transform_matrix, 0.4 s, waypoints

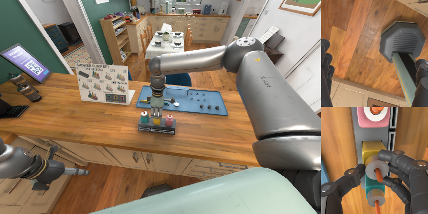R 539 -84 1063, -9 6 -99, -95 28 10, 30, tips 0 -21 145, 23 14 145, 0 27 147, -23 15 145. L 299 361 1038, 0 0 -100, 0 -100 0, 126, tips 0 76 145, 23 -74 147, 0 -74 147, -23 -74 147. Base. Camera 132 -15 1588, 65 -15 -75, -22 -98 0
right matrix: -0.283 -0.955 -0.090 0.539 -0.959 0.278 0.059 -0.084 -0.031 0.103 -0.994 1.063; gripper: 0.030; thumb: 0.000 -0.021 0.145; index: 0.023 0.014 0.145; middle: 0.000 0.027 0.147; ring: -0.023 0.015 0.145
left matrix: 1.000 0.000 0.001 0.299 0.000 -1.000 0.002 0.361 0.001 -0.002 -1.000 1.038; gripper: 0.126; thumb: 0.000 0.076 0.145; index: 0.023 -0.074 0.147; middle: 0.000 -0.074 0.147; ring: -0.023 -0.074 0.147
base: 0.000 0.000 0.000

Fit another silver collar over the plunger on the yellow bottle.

right matrix: -0.925 -0.378 -0.018 0.536 -0.378 0.918 0.120 -0.087 -0.029 0.117 -0.993 1.063; gripper: 0.016; thumb: 0.000 -0.010 0.141; index: 0.023 0.015 0.145; middle: 0.000 0.007 0.141
left matrix: 1.000 0.000 0.001 0.299 0.000 -1.000 0.002 0.362 0.001 -0.002 -1.000 1.038
